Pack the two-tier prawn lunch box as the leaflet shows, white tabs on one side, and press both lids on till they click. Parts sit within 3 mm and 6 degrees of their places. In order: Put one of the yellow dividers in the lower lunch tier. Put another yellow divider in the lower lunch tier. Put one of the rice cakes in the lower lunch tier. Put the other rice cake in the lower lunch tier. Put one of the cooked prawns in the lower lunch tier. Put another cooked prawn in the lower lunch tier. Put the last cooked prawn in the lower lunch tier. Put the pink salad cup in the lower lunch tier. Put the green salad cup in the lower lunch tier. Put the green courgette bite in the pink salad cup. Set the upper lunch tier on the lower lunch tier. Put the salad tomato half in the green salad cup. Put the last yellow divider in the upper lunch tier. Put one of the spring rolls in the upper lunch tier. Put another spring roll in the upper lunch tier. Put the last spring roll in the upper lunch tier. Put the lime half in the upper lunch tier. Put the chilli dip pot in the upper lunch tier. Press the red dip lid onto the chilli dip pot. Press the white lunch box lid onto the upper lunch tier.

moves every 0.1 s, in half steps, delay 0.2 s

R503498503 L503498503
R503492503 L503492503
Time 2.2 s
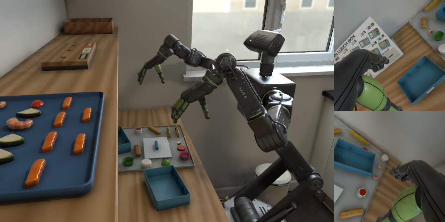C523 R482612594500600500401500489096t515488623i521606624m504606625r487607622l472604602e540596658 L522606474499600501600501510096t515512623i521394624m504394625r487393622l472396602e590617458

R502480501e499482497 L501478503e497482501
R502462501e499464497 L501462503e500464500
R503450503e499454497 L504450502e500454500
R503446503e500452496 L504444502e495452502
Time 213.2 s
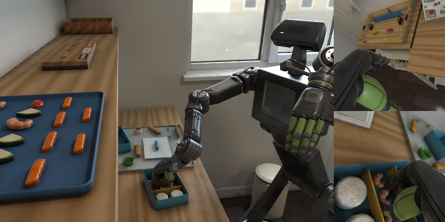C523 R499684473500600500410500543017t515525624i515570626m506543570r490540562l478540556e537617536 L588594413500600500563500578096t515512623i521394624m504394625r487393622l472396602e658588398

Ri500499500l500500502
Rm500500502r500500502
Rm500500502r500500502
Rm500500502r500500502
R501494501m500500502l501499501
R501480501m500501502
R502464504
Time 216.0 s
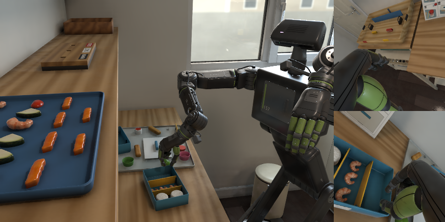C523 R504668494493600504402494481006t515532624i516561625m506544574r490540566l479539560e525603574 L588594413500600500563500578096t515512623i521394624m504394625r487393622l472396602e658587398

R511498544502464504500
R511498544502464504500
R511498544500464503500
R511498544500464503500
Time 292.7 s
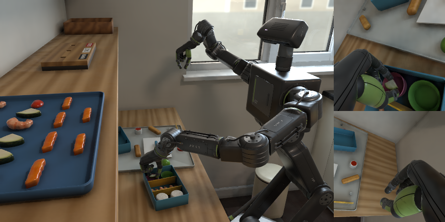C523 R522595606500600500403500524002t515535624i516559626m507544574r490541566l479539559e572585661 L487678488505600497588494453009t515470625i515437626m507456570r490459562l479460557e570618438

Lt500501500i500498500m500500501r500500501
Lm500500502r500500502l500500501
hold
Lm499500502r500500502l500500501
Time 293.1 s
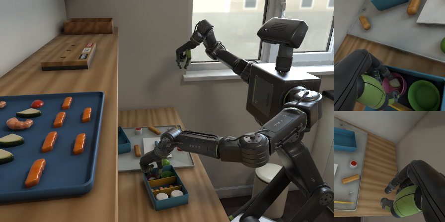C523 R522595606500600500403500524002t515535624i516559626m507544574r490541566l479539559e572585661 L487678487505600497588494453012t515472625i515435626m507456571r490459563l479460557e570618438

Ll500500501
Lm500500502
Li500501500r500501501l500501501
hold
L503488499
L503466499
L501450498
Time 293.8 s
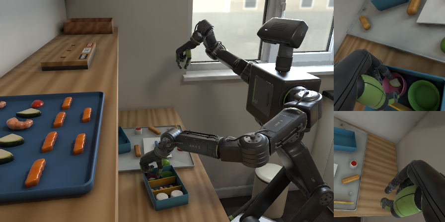C523 R522595606500600500403500524002t515535624i516559626m507544574r490541566l479539559e572585661 L487678487505600497588494453012t515472624i515434626m507456574r491460566l478461559e570618438

L503446499e498472495
L503456499e496478498
Le497490501
L501494498
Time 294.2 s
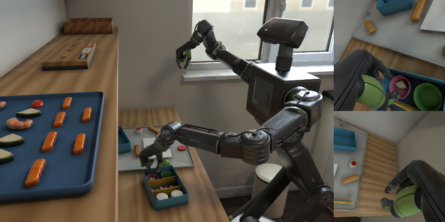C523 R522595606500600500403500524002t515535624i516559626m507544574r490541566l479539559e572585661 L487668488505600497588495453012t515472624i515435626m507456574r491460566l478461559e570613437

hold
L503496499
Lt503498500i500498500
Lt525489498i499482501m499499513r499501505l501500501
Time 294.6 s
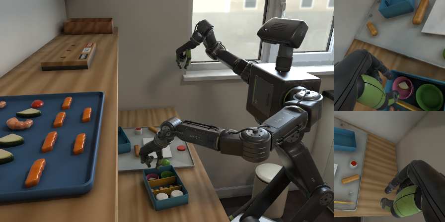C523 R522595606500600500403500524002t515535624i516559626m507544574r490541566l479539559e572585661 L486667487505600497588494453012t515472624i515435626m507456574r491460566l478461559e570612437

Lt545469487i503450492m497477542r498494529l500500514
Lt547452471i508437481m495427547r494456553l494483538
Lt524443458i510445473m496398514r494404531l483443540
Lt496451461i508471479m501419488r495402498l479422513
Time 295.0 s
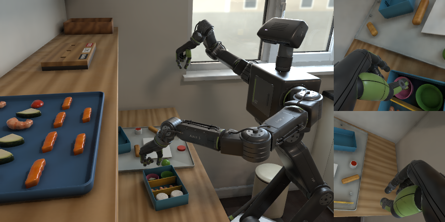C523 R522595606500600500403500524002t515535624i516559626m507544574r490541566l479539559e572585661 L487666488505600497588494453020t560445613i518388620m503432619r489453599l479460577e570612436

Lt491473476i505489489r495439477l487440491
Lt492490492i501502502m502488490r499489492l496477489
Lt498504504i495522518m500514509r500508506l499494494
Lt494519512i491554528m499561519r502546520l501513508
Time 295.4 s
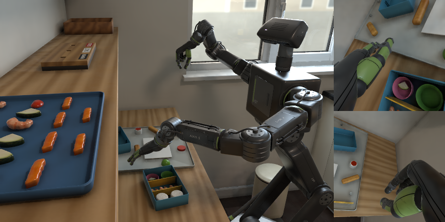C523 R522595606500600500403500524002t515535624i516559626m507544574r490541566l479539559e572585661 L487666488505600497588494453029t561399575i526360600m504350606r483358600l460385592e570612437

Lt485533513i492577521m501597492r505586499l510555508
Lt473542504i497567507m503584458r506587462l517574481
Lt471538494i500537498m502543454r505551447l515557462
Lm501510476l510521462
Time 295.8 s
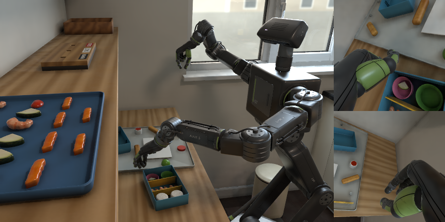C523 R522595606500600500403500524002t515535624i516559625m507544574r490541566l479539559e572585661 L487666488505600497588494453000t544429588i517435628m505447602r488447603l468440599e570612436

Lt490512497i500505499m500502493
Lt495504499i500504499m500500495r500500497l501500494
Lt497503498i500505499l500500498
Lt498502499
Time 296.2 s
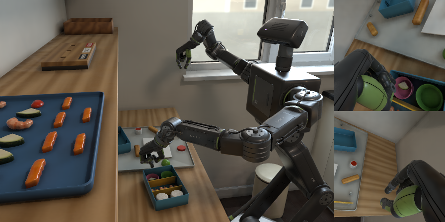C523 R522595606500600500403500524002t515535624i516559626m507544574r490541566l479539559e572585661 L487666487505600497588494453000t523454582i517449626m506457577r490460567l477461561e570612436

Lt499501499
hold
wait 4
L501494498503506504500
L498492499505514507500
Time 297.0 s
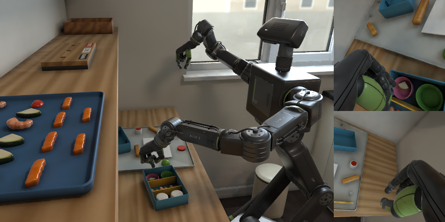C523 R522595606500600500403500524002t515535624i516559626m507544574r490541566l479539559e572585661 L487666488505600497588494453000t521456581i517452624m506457574r490460566l477461560e570612437

L497494501506520510500
L496498503508526511500
L494498503509528512500
L495500502511528513500
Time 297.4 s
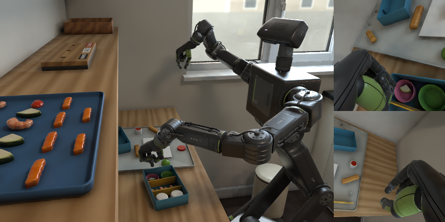C523 R522595606500600500403500524002t515535624i516559626m507544574r490541566l479539559e572585661 L485666488498600501580502441000t521456581i517452624m506457574r490460566l477461560e571615436

L495506502511528513500
L495514502510526510500
L496530503508518507500
L500542500
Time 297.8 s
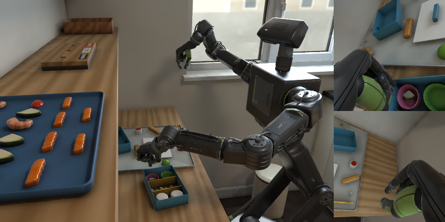C523 R522595606500600500403500524002t515535624i516559626m507544574r490541566l479539559e572585661 L483667489491599510566514426000t521456581i517452624m506457574r490460566l477461560e572621437

L503530499502502501500
hold
hold
hold
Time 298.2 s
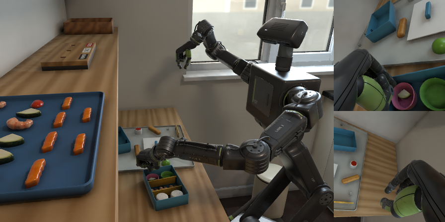C523 R522595606500600500403500524002t515535624i516559626m507544574r490541566l479539559e572585661 L483674490490599513563516424000t521456581i517452624m506457574r490460566l477461560e572625439

L503508499
L503518499
L503522499
L503520499e497504505
L503518499
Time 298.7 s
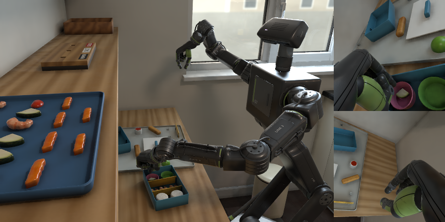C523 R522595606500600500403500524002t515535624i516559626m507544574r490541566l479539559e572585661 L483676489490599512563516424000t521456581i517452624m506457574r490460566l477461560e572627439

L501514498
L503508499i500502500
L503504499
Li500499500
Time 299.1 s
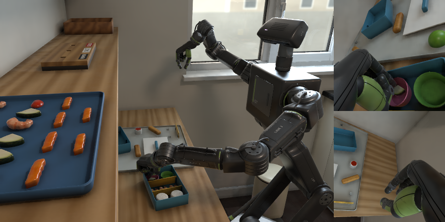C523 R522595606500600500403500524002t515535624i516559626m507544574r490541566l479539559e572585661 L483680489490599512563516424000t521456581i517452624m506457574r490460566l477461560e572627440

hold
Li500498501
hold
Li499497501
hold
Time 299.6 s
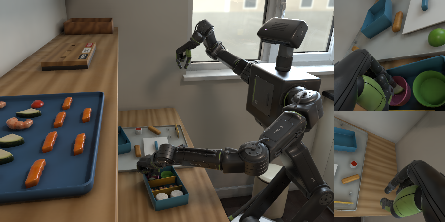C523 R522595606500600500403500524002t515535624i516559626m507544574r490541566l479539559e572585661 L483681489490599512563516424000t521456580i518454624m506457574r490460566l477461560e572628440

L504500497
hold
hold
hold
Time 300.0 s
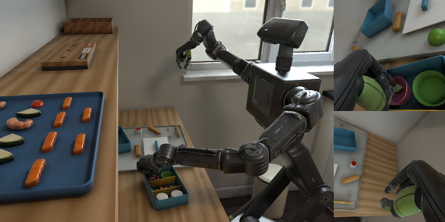C523 R522595606500600500403500524002t515535624i516559626m507544574r490541566l479539559e572585661 L483681489490599512563516424000t521456580i517452625m506457574r490460566l477461560e572628440

L504498497
L505498496
L506498494
L507498495
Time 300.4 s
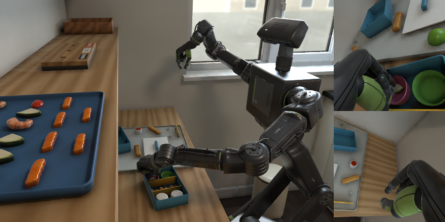C523 R522595606500600500403500524002t515535624i516559626m507544574r490541566l479539559e572585661 L483681489490599512563516424000t521456580i517452625m506457574r490460566l477461560e572628440

hold
hold
hold
L505498496
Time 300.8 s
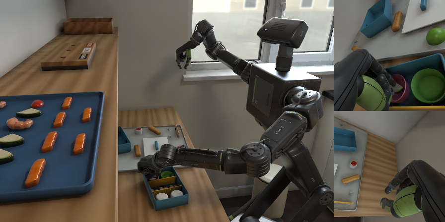C523 R522595606500600500403500524002t515535624i516559625m507544574r490541566l479539559e572585661 L484681488490599512563516424000t521456580i517451625m506457574r490460566l477461560e573628439

L506498494
L506498494i500501500
L504498497500502500500
hold
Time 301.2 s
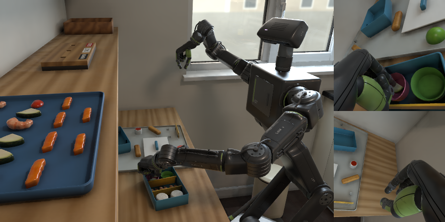C523 R522595606500600500403500524002t515535624i516559626m507544574r490541566l479539559e572585661 L484681488490599512563516424000t521456580i517451625m506457574r490460566l477461560e573628438

hold
L500494500
L499486502
L499466502
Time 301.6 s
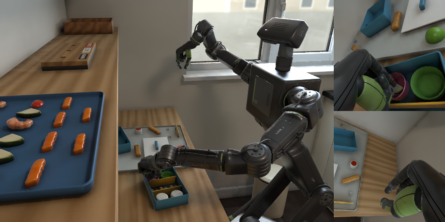C523 R522595606500600500403500524002t515535624i516559626m507544574r490541566l479539559e572585661 L484681488490599512563516424000t521456580i517452624m506457574r490460566l477461560e573628439

L502446501
L503436499
L504440497
L504462497
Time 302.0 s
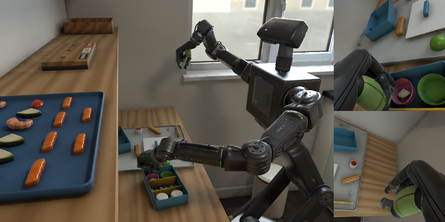C523 R522595606500600500403500524002t515535624i516559626m507544574r490541566l479539559e572585661 L484671488490599512563516424000t521456580i517452625m506457574r490460566l477461560e573623437

hold
hold
hold
L513492480496506498500
L526486457493514496500e506482485
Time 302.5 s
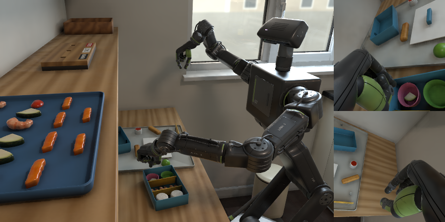C523 R522595606500600500403500524002t515535624i516559626m507544574r490541566l479539559e572585661 L484667488490599512563516424000t521456580i517452625m506457574r490460566l477461560e573621436

L535484435491522495500
L543488421490528492500
L546490416489530492500
L549490415488530493500
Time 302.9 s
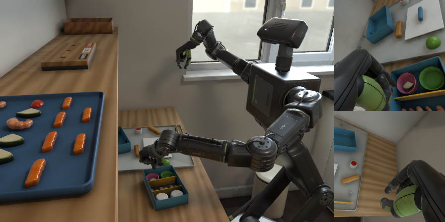C523 R522595606500600500403500524002t515535624i516559626m507544574r490541566l479539559e572585661 L490665477495600507553509416000t521456580i517452625m506457574r490460566l477461560e576618432

L549490415487530495500
L548490417487532495500
L548490417485532494500e511478488
L549490415485530494500e509476487
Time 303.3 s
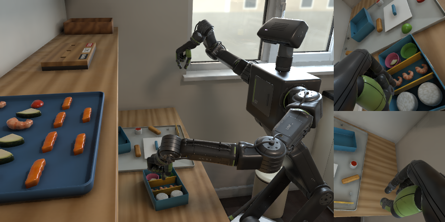C523 R522595606500600500403500524002t515535624i516559626m507544574r490541566l479539559e572585661 L498663461499600500536500407000t521456580i517452625m506457574r490460566l477461560e579616428

L550490416486530497500e513480484
L549490418485530499500
L549490418485528499500
L549490419485528499500
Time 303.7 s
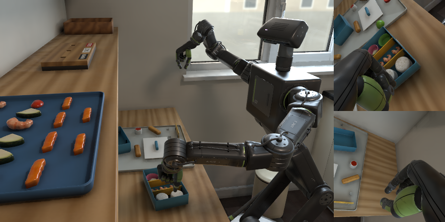C523 R522595606500600500403500524002t515535624i516559626m507544574r490541566l479539559e572585661 L509661442501599489513489401000t521456580i517452625m506457574r490460566l477461560e582612424

L543492430487526500500
L531494447491520500500
L518494471494510499500
L508496490
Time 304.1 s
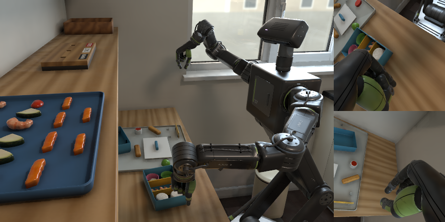C523 R522595606500600500403500524002t515535624i516559626m507544574r490541566l479539559e572584661 L519659422497597478490477403000t521456580i517452625m506457574r490460566l477461560e588609420

hold
L502498501500500500500
hold
hold
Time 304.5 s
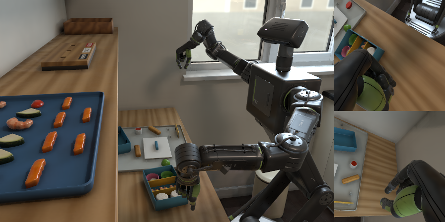C523 R522595606500600500403500524002t515535624i516559626m507544574r490541566l479539559e572584661 L520659420497597476487476404000t521456580i517452625m506457574r490460566l477461560e588609420

B501500495
B502501486
B504502477
B506503468
B507504459
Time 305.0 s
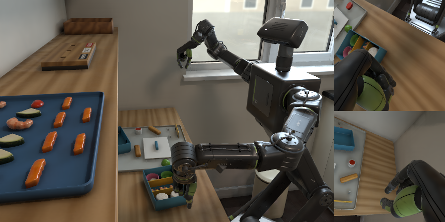C523 R524595608500600500404500527002t515535624i516559626m507544574r490541566l479539559e574584662 L517659423496597476485476404000t521456580i517452625m506457574r490460566l477461560e586609420

B508504451
B510505443
B511505437
B512506431
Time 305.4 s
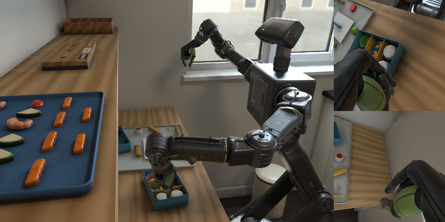C523 R531595622500600500409500542002t515535624i516559626m507544574r490541566l479539559e590584667 L496659439492597477470476408000t521456580i517452625m506457574r490460566l477461560e562609427

B513506427
B513506423
B514506421
B514506420
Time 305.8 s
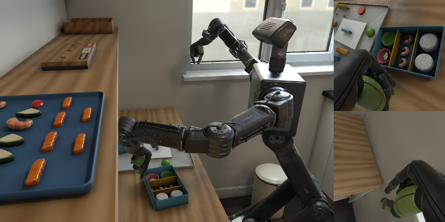C523 R546595638500600500421500561002t515535624i516559626m507544574r490541566l479539559e614584670 L471659468488597479450476417000t521456580i517452625m506457574r490460566l477461560e534609441

B514506420
B514506421
B513506424
B513506427
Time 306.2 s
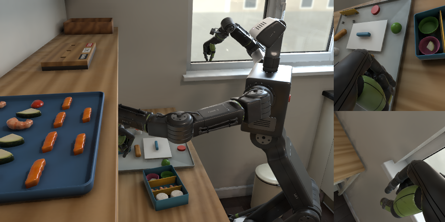C523 R567595652500600500438500578002t515535624i516559626m507544574r490541566l479539559e640585666 L452659506483597483432476431000t521456580i517452625m506457574r490460566l477461560e506609465

B512506432
B511505437
B510505444
B508504451
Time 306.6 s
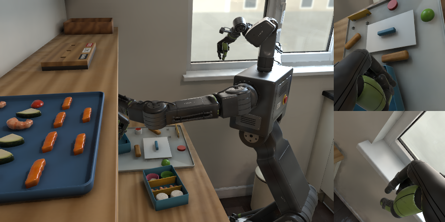C523 R584595659500600500454500589002t515535624i516559626m507544574r490541566l479539559e656585661 L444659537480597486420476445000t521456580i517452625m506457574r490460566l477461560e491609483

B507503459
B506503468
B504502477
B502501486
